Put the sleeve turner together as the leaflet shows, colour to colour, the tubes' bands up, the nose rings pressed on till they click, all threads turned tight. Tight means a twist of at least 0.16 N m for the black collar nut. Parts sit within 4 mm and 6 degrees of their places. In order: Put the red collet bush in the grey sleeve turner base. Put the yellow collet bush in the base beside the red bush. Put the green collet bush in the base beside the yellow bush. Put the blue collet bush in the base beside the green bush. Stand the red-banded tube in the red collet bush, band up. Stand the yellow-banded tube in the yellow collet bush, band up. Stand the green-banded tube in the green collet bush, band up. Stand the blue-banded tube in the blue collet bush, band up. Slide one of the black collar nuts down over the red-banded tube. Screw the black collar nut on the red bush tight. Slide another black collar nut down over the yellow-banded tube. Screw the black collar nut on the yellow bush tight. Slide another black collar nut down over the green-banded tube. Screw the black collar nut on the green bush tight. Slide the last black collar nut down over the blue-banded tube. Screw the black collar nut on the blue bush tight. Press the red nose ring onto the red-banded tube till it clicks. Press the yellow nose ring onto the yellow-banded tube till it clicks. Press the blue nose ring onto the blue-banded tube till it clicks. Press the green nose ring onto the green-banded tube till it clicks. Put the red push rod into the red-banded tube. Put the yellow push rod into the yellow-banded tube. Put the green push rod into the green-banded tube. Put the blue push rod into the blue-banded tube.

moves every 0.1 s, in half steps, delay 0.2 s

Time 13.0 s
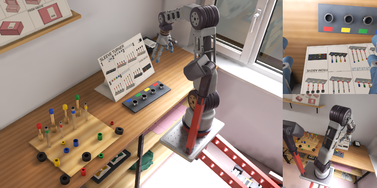C541 R555785679500600500435500424127t518426647i518574647m482574647r482426647e589679602

hold
R500496500
R502484500e502486500
R501468498e504470499
R501454498e506458499
R501446498e507456496
R502444500e509456494
R502450500e507458496
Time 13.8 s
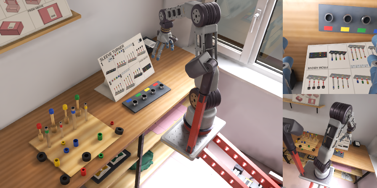C541 R556780679500600500435500424127t518426647i518574647m482574647r482426647e590674601

R500456500e506460501
R500456498e506460501
R500454500e506460501
R500456500e506460501
R500456500e506462501
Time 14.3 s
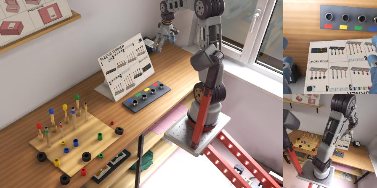C541 R556767678500600500435500424127t518426647i518574647m482574647r482426647e591663600

R498458500e507464502
R497466503e503466505
R497482503e502478508
R497496503
hold
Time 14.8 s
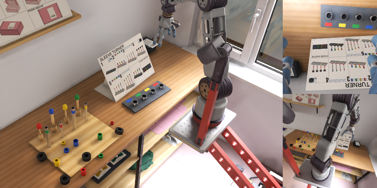C541 R556756679500600500435500424127t518426647i518574647m482574647r482426647e593654601

R500498500
hold
hold
B500501500
B500507500
B500519500
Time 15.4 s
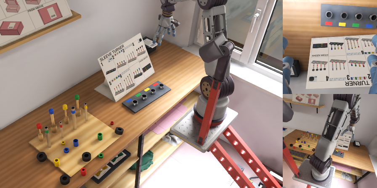C541 R555756679500600500435500424127t518426647i518574647m482574647r482426647e593653602

B500533500
B500545500
B500555500
B500562500
B500567501
